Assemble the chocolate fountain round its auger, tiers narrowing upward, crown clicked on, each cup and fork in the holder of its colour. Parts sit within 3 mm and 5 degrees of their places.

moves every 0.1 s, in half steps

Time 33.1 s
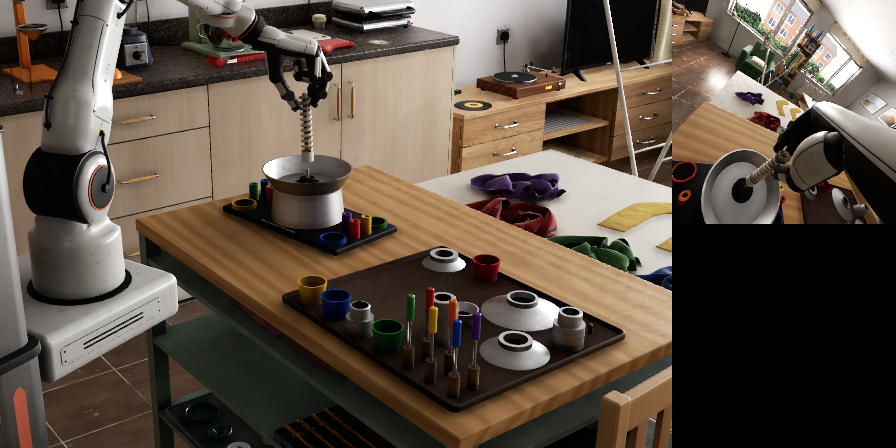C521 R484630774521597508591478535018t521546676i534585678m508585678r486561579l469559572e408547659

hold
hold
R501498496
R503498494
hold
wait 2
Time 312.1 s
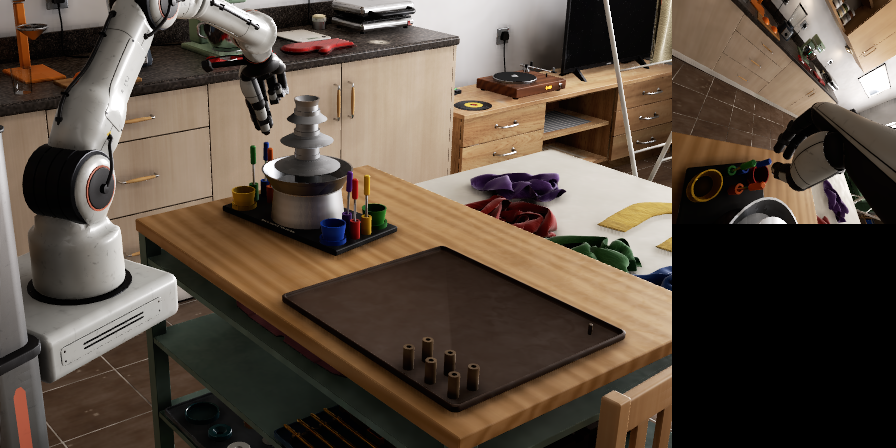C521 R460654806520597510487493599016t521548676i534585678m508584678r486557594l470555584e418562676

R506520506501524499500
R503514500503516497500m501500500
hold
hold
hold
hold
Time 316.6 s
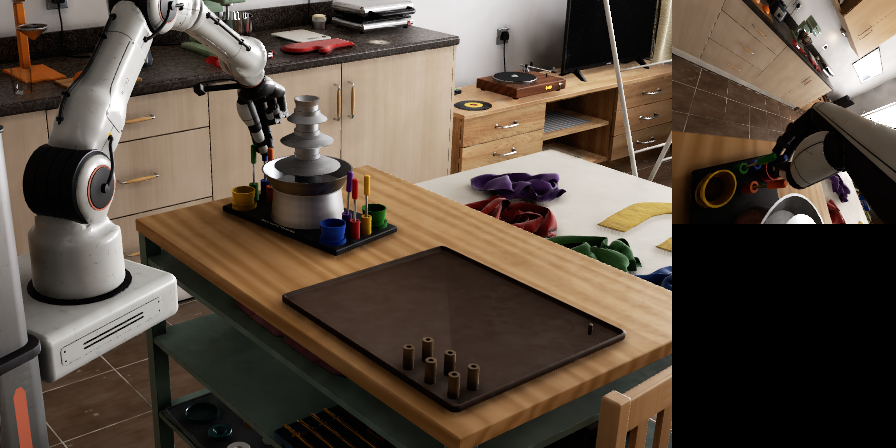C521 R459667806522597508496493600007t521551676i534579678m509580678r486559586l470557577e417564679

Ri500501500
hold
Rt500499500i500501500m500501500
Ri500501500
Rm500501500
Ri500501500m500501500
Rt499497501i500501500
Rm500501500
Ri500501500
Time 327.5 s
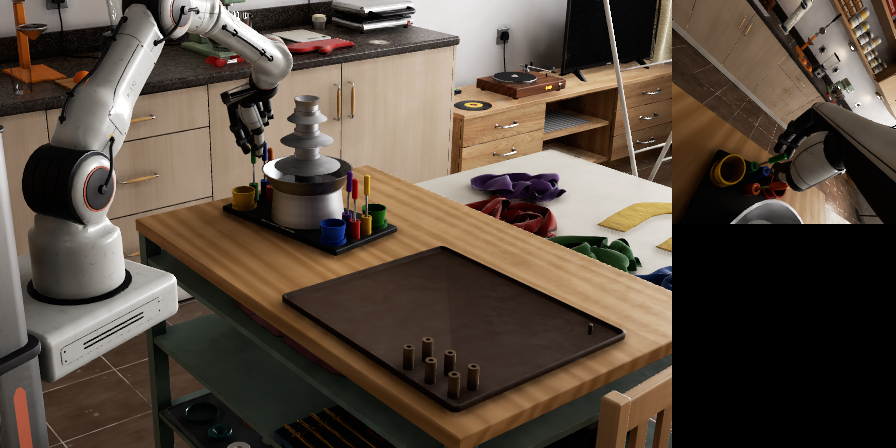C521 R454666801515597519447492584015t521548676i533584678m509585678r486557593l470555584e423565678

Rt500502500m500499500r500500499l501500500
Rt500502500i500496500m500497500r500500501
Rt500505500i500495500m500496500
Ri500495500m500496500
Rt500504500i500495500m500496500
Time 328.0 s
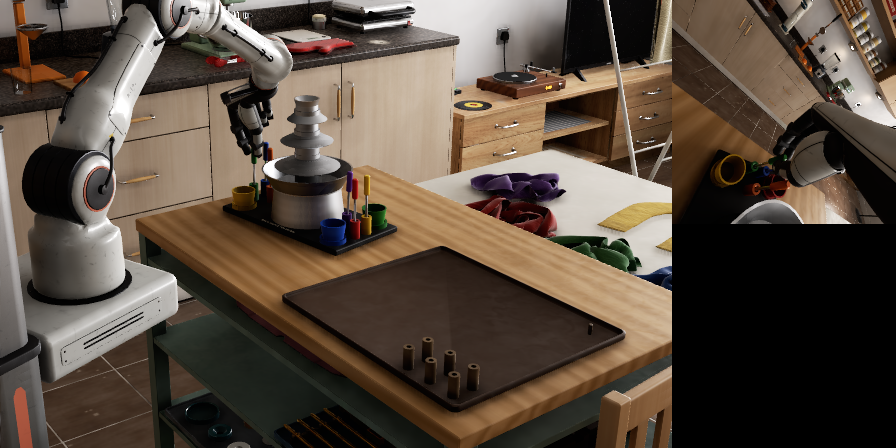C521 R454666801515597519447492584007t521552677i533579678m509581678r486557594l470555584e423565678

Rt500505500i500495500m500496500
Rt500500499i500494500m500501500
Rt500504498i500499499m500499499r500500499
Rt501508497i499498498m500497498r500500496l500501497
Ri499500499l501500496
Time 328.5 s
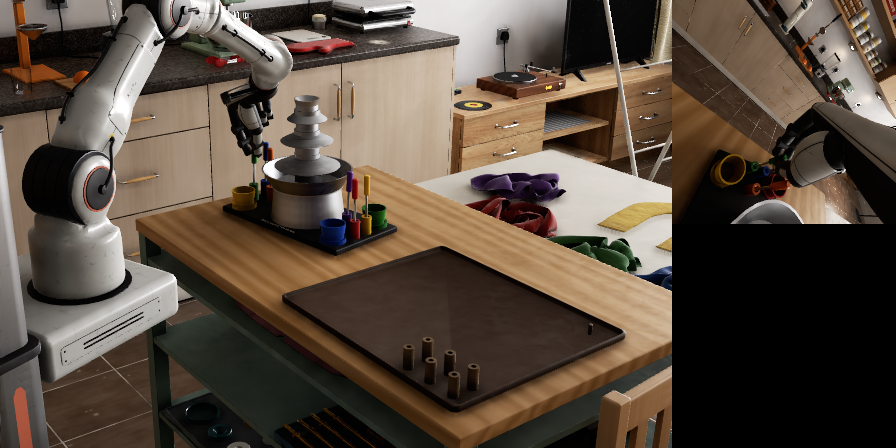C521 R454666801515597519447492584003t521554676i534577678m509580678r486557592l470556583e423565678

Rr500500496l501501496
Ri499498499r500500496l501501496
Ri499497498m500496498r500500496
Rr500501496l500501497
Ri500497499r500501496l500501497
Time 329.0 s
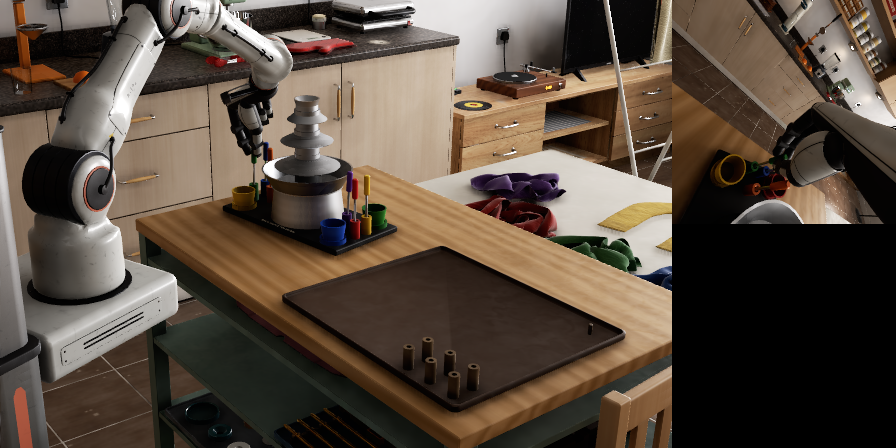C521 R454666801515597519447492584003t522555676i533577677m509580678r486558586l470557577e423565678

Rt500505499r500501496l500501497
R500498494t500504499i500498500m500497499r500501496l500501497
R498498493t500503499m500498499r499502498
R498500490i500499500l501500500
R498500490t500502499r500501502l501499502
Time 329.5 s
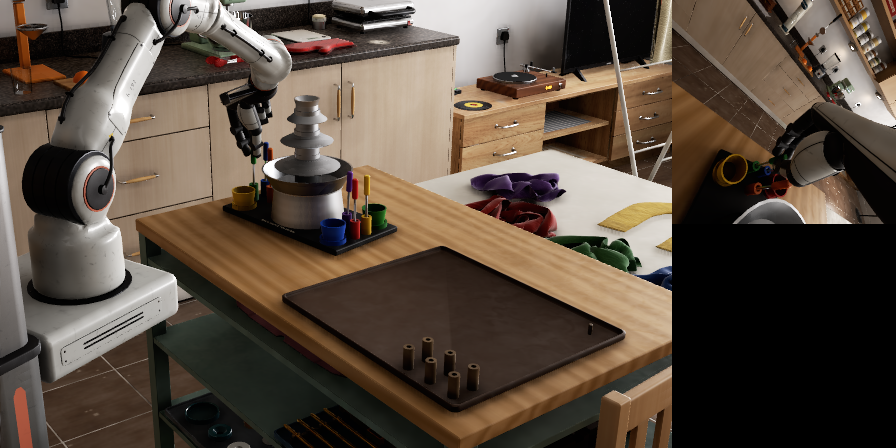C521 R453667800515597519447492584003t521554676i534577678m509580677r486559582l469558574e423565678

R498500493r500500503l501499503
R498500496i499500500
Rr500499502l500499502
Rt500502500r500499502
Rt500499500i500501500m500501500l501499502
Rl501500501
Rt501499500
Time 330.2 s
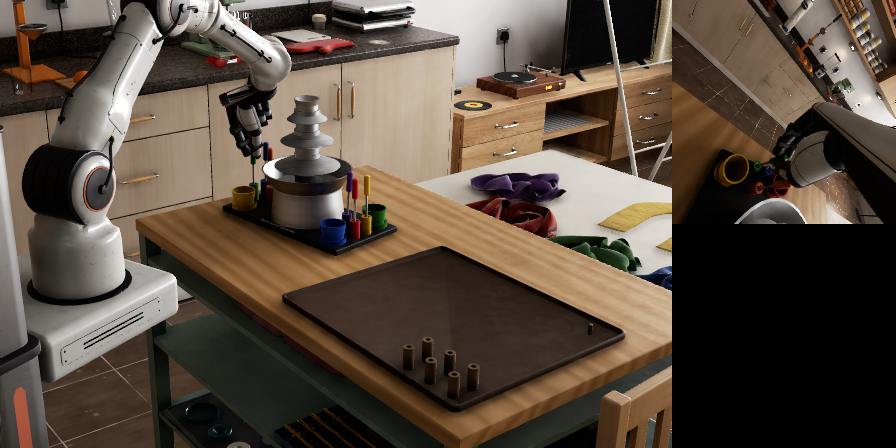C521 R453667799515597519446492584006t521552676i533578678m509581677r486558587l470557579e423564677

Ri500501500m500501500
Rt501499500
Rt500499500i500501500
Ri500501500
Rt499498500
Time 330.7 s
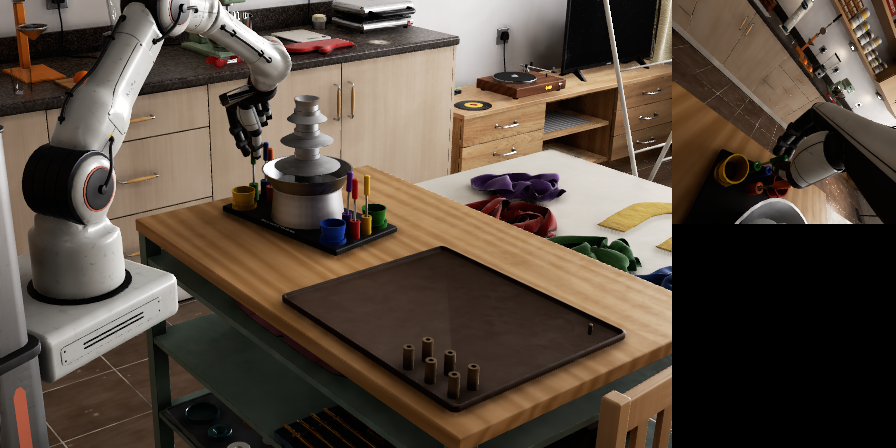C521 R453667799515597519447492584009t522550676i533579678m509582677r486558587l470557579e423564677

Rt499498500i500501500
Rt499498500i500501500
hold
Ri500501500
hold
Rt500497500i500501500m500501500
Ri500501500
hold
Rt500498500i500501500m500501500
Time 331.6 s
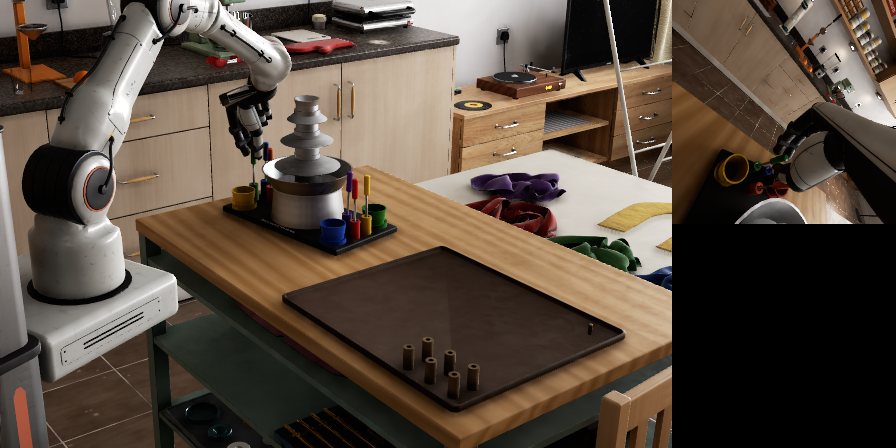C521 R453667799515597519447492584015t521546676i533581678m509583677r486558587l470557579e423564677

hold
Ri500501500m500501500
Rm500501500
Ri500501500
Rm500501500
Ri500501500
Rm500501500
Ri500501500
Rm500501500
R500496497i500501500
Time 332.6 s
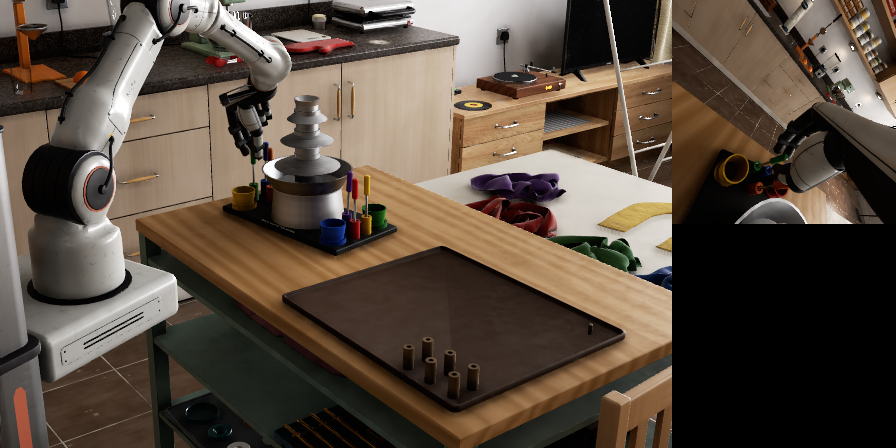C521 R453667799515597519447492584018t521545676i533584678m509586678r486558587l470557579e423564677

R500482497m500501500
R500464497i500501500
R500454497m500501500
R500456497i500501500m500501500
R501472499m500501500
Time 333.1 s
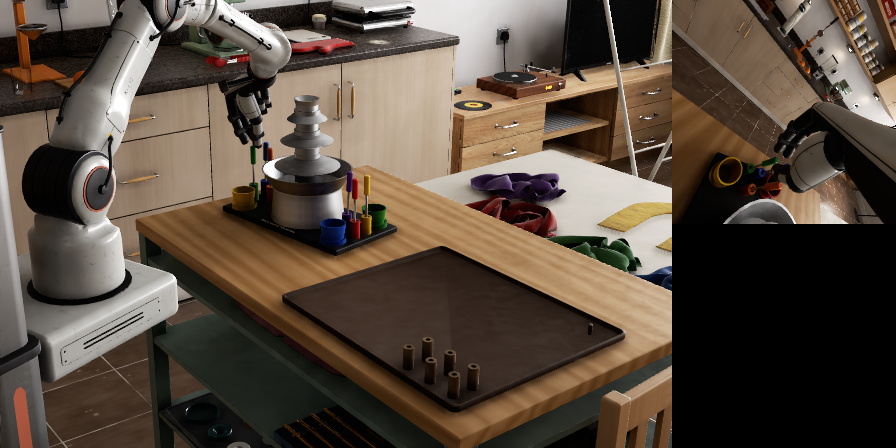C521 R453659799515597519446492584019t521545676i533585678m509587678r486558587l470557579e421562675

R501486499i500501500m500502500
hold
Ri500501500
R500496497t500498500i500504500m500501500r500500503l500499503
R497480500t500493500i500509500m500507500
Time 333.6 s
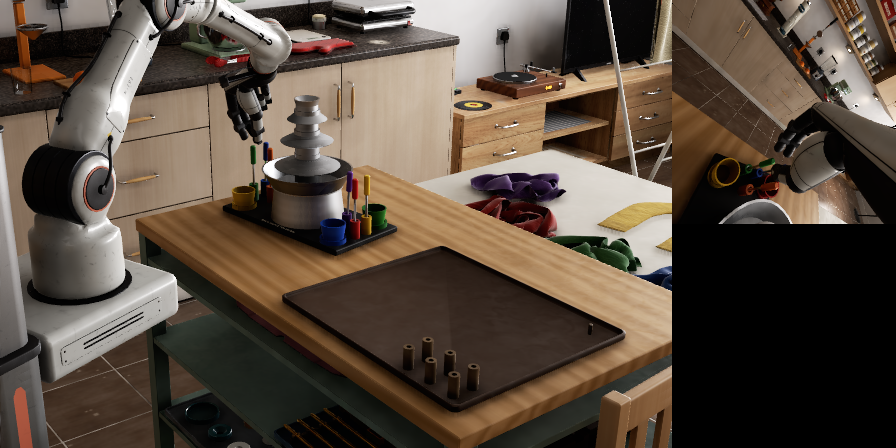C521 R453657799515597519447492584023t521544676i533588678m509589678r486558588l469556580e421562675

R492462503t500491500i500510500m500508500r500500503
R475450515r500500503l501500503
R458452529r500500503
R457462531l501500503
R467474523r500499502
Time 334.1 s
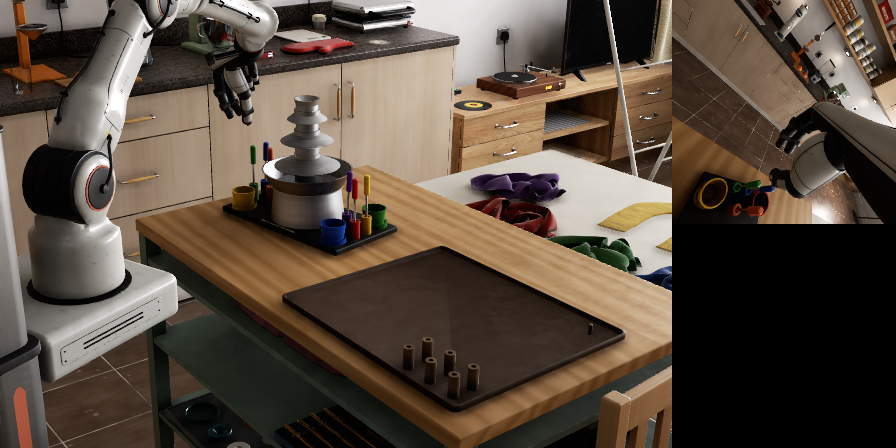C521 R445646806515597519447492584039t521536676i533597678m509597678r486558593l470556584e418561675

R482484513
hold
R500498497
hold
hold
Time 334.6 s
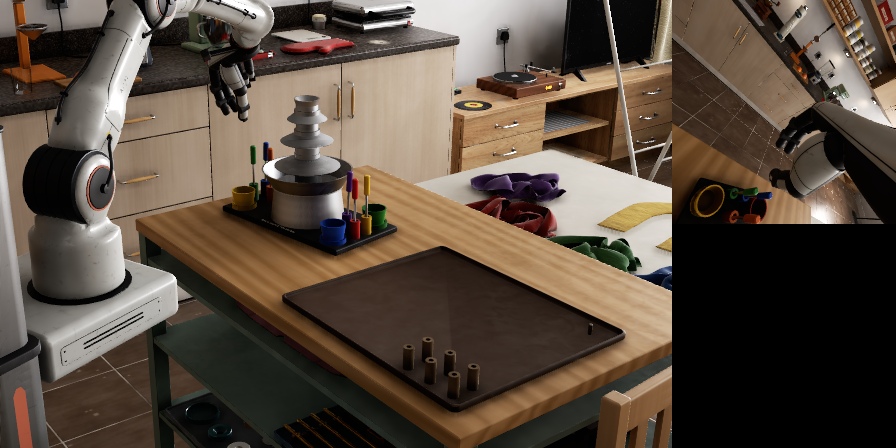C521 R443645807515597519447492584040t521536676i533597678m509597678r486557594l470556585e417561676

R508490480
R517482456
R527470432
R532466417
R533464413
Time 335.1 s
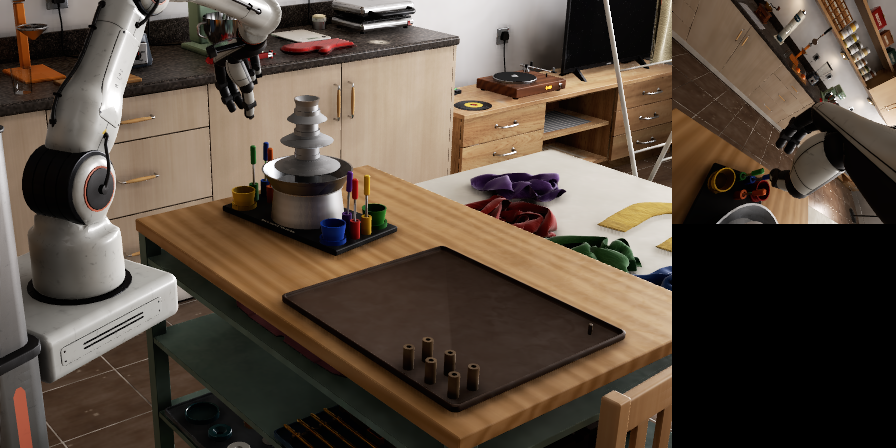C521 R449639792515597520447491584040t521536676i533597678m509597678r486557594l470556585e416554666

R536464410
R535464412
R536464410
R535464409
R535464409
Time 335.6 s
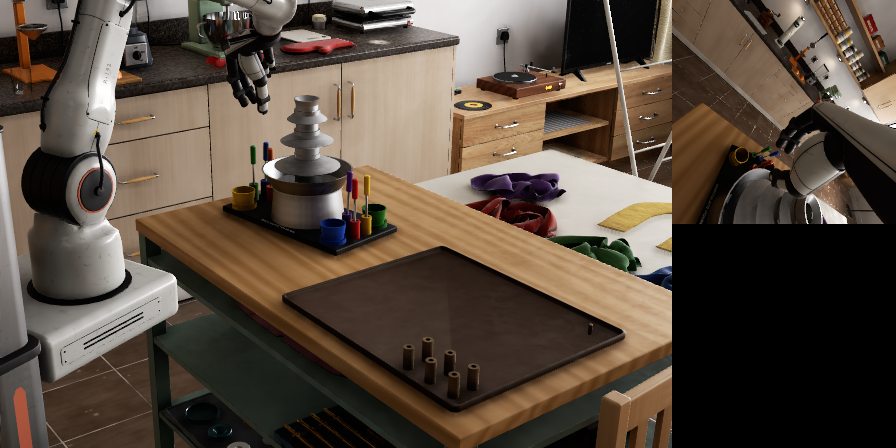C521 R458630768515597521447490584040t521536676i533597678m509597678r486557594l470556585e414544649

R535464412
R533464413
R528472427
R521478446
R512488470
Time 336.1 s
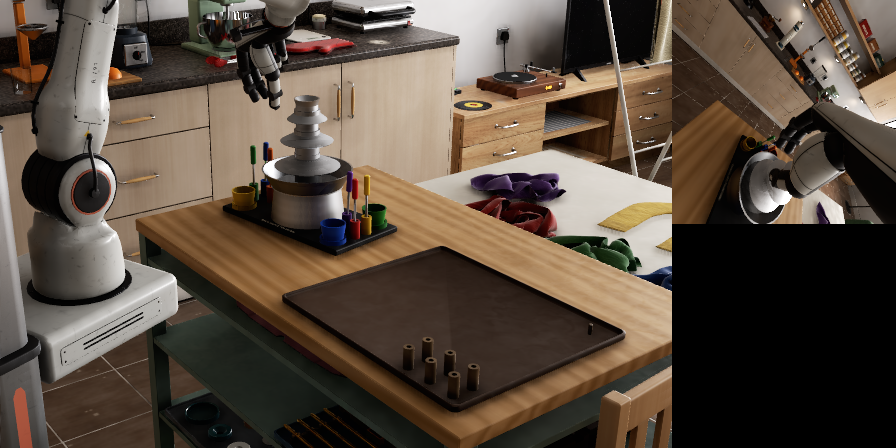C521 R466622750515597520447491584040t521536676i533597678m509597678r486557594l470556585e410540638

R505494489
hold
hold
R511486500499510501500t501501500i500499500m500499500
R525478499497522503500t501507500i500493500m500493500
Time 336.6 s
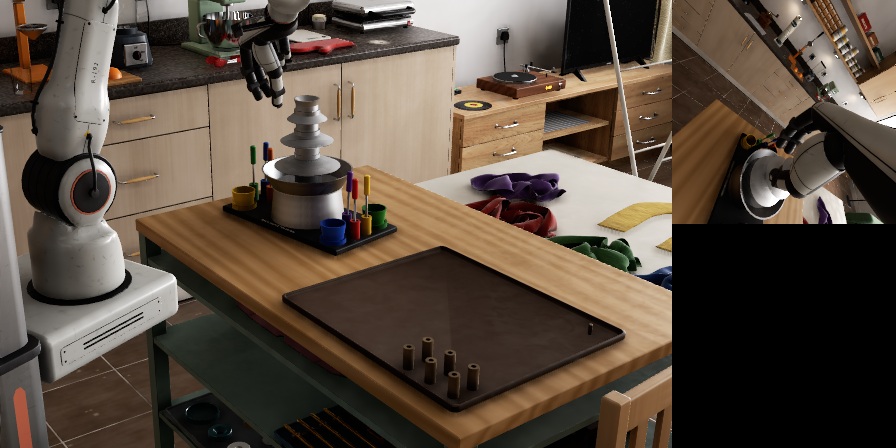C521 R468620750515597518451492587039t521536676i533596678m509596678r486557594l470556585e410540637

R541484501497530503500t500511500i500488500m500489500
R552498503499534504500t500511500m500490500
R557508504499536504500t500501500i500499500m499499500r500500499l500500499
R555512503499536504500t500499500i500498500m500499500r499500500l500500499
R552514503499536504500i500499500l501500500
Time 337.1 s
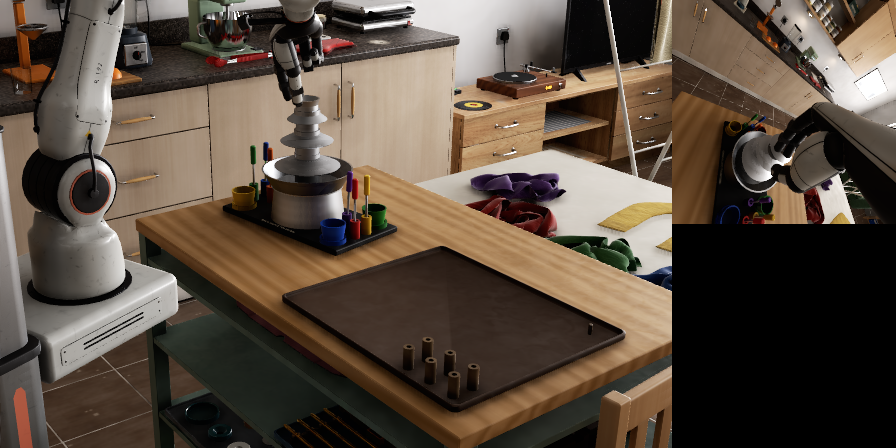C521 R482621750514598511481492598021t521544676i534587678m509587678r486557593l470556584e412541639

R550512503500538503500t500502500m500498500r500500499l500500499
R550512503500538503500t500501500i500499500m500498500r500500501l500500501
R547514503500536503500t500501500i500499500m500499500l501500500
R545518502500536503500t500502500i500498500r500500499l501500499
R542522502501538501500t500501500i500499500r501500500l501500500
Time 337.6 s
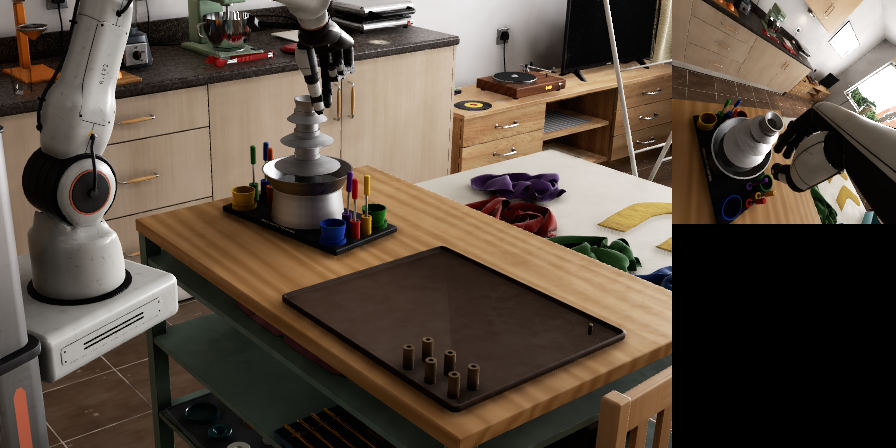C521 R495626751511599505517493598017t521547676i533584678m509585678r486557593l470556584e416543642

R540524502501538501500t500502500m500499500r500500498l500500499
R535528501501536501500i500501500r500500501l500500501
R533534501503536503500
R530538501503536503500
R527542501501536501500
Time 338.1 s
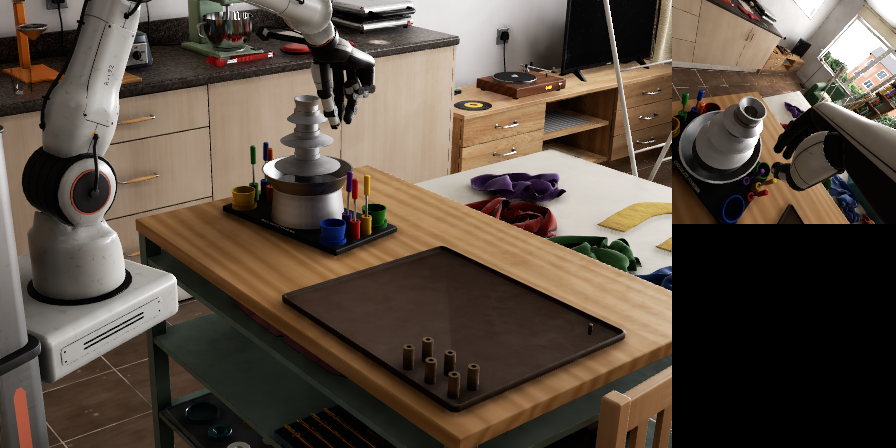C521 R504635752508600503550493587015t522548676i533585678m509584678r486557594l470555585e418544646

R523546500501536501500
R517548497503536503500
R514552497503538503500
R510556498504536501500
R507556498503534500500
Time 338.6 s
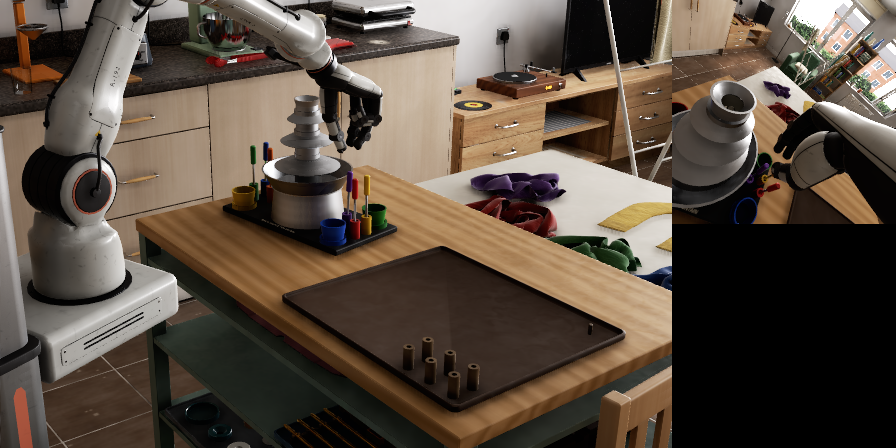C521 R509649752506600504576493565015t522548676i533585678m509584678r486557594l470555585e421547651

R503550497501528501500
R501538499501522501500
R500524497501512499500
R497508497500504497500
hold
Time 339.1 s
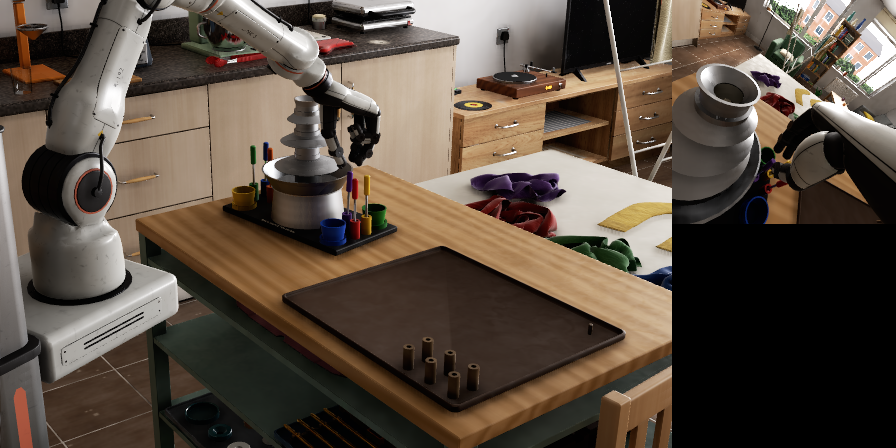C521 R509657752506600505584493554015t522548676i533585678m509584678r486557594l470555585e422549655

hold
R499508499
R497520500499500499500
R499526499
R499522499
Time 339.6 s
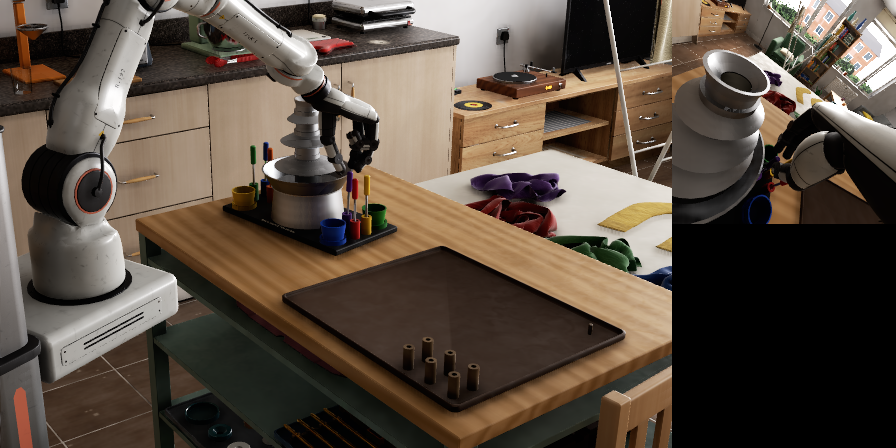C521 R509661753506600504584493554015t522548676i533585678m509584678r486557594l470555585e422550657

R500520497
R500520497
R500520497
R500516497
hold
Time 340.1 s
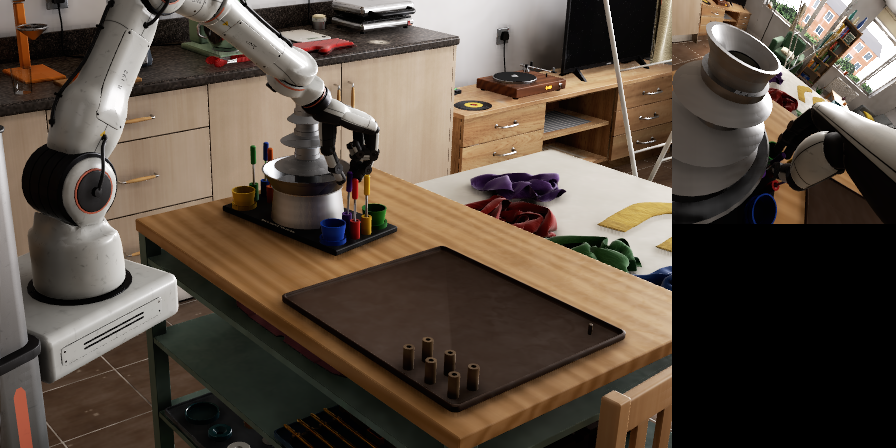C521 R509666753506600504584493554015t522548676i533585678m509584678r486557594l470555585e424552658

R499500499
hold
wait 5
R499496499
hold
hold
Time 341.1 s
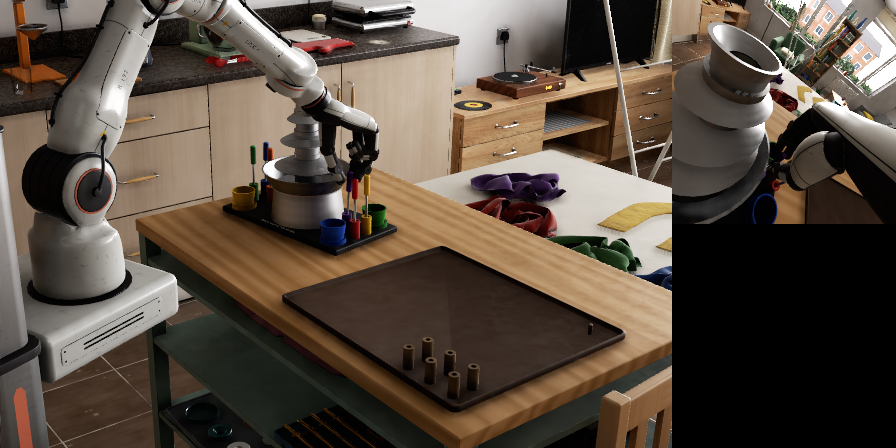C521 R509666753506600504584493554015t522548676i533585678m509584678r486557594l470555585e424552658

hold
Rt500504500i500495500m500495500
hold
Rt500504500i500495500m500495500
Rt500504500i500494500m500495500
Rt500504500m500495500
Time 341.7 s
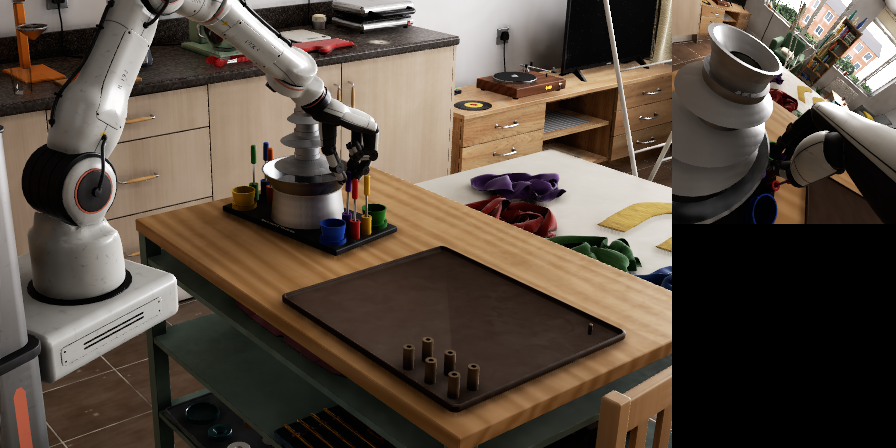C521 R509666753506600504584492554005t522552677i534578679m509578678r486557594l470555585e424552658

Rt499500500i500498500m500499500
Rt500504499i499499499m499499499r500500499l500500499
Rt501508497i499497498m499498498r500500496l501500496
Rt501510497i499496498m499496498
Ri499495498m500496498r500500496l501501496
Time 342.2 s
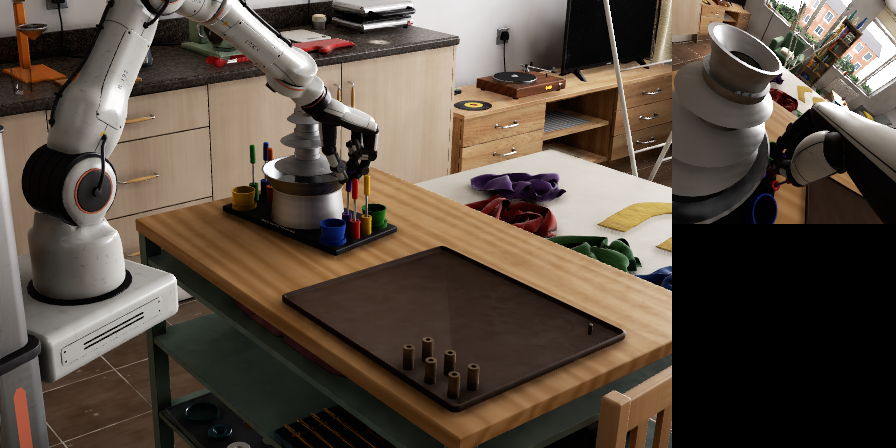C521 R509666753506600504584493554002t522554676i534578678m508577678r486557590l470556582e424552658

Rt501509497i499494498m500496498r500500496l501501496
Rr500500496
Rr500501496l501501497
Rr500501496l500501497
hold
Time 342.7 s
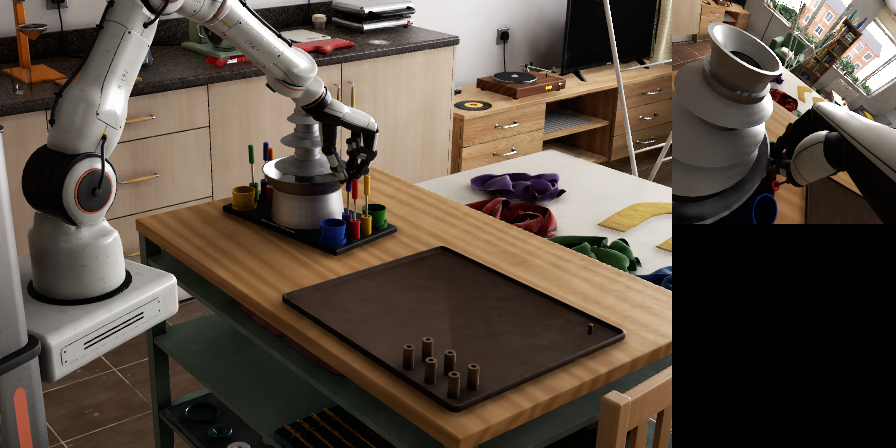C521 R509666753506600504584493554001t522555676i534577678m509576677r486558584l470558576e424552658

R498498496501500499500r499501496l500501497
R496498493506500497500
R494496489507500496500
R494494489508500494500r500502498l500501498
R493498493
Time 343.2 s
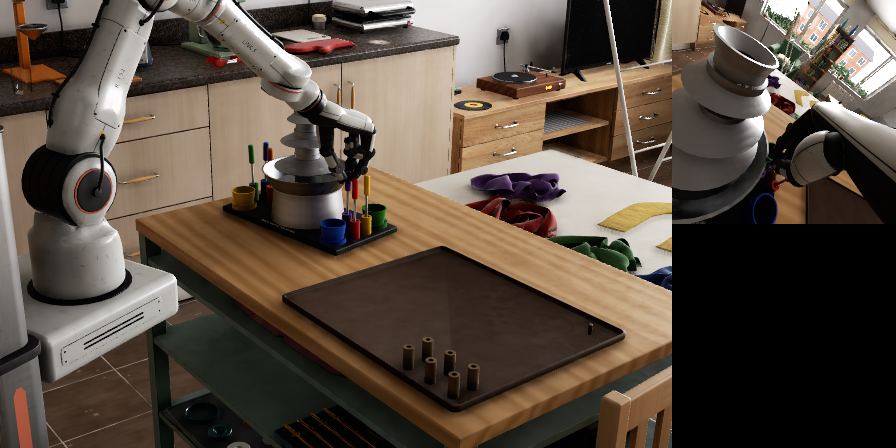C521 R508666751510599509584487553001t522555676i534577678m509576677r486559580l469559573e422550656

R496500496503500500500
Rr499502499
hold
R499498499
Rt500506498i498495498m500497499
R499502499t500504499i499496499m500498500
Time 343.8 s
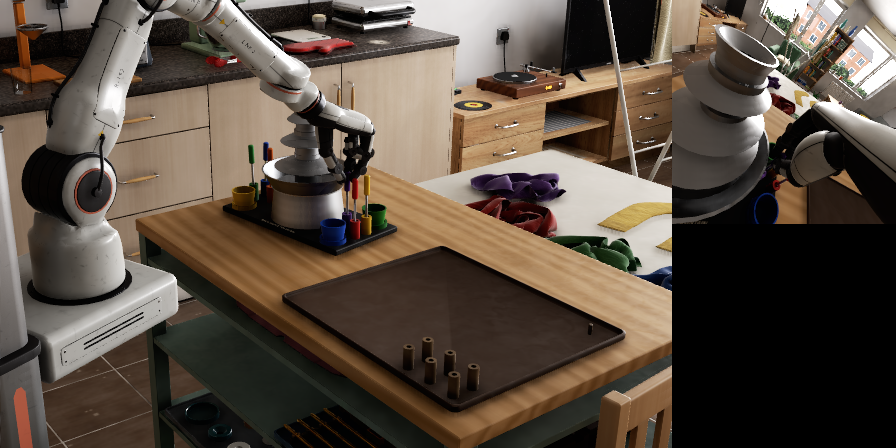C521 R508666751510599510584487553001t522554676i534577678m509576677r485561579l469559572e422550656

R499504499t500503499m500499500r500500501l501499501
Ri499497499r500499503l501499503
Rt500503500r500499504
R500500497t500503500r500499504l501499503
Rt500502500r500499503l501499503
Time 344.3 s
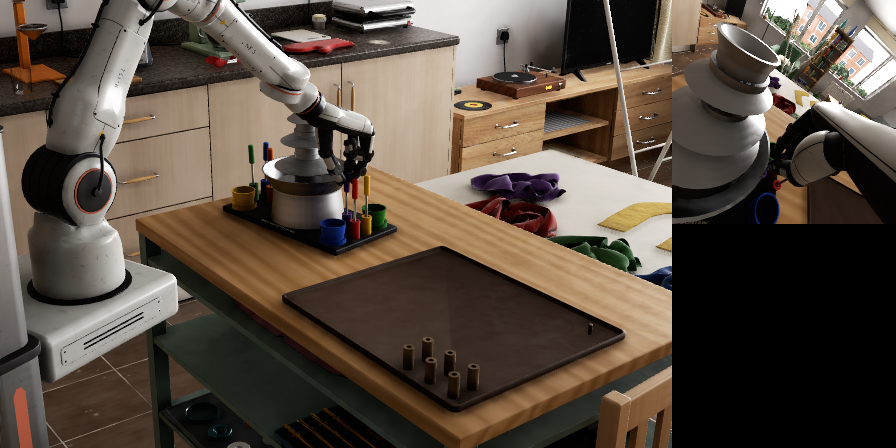C521 R508666751510599510584487553002t521553677i534577678m509576678r486560583l469558575e422550656

Rt500499500i500501500m500501500
hold
Rt501499500
Ri500501500m500501500
Rt501499500
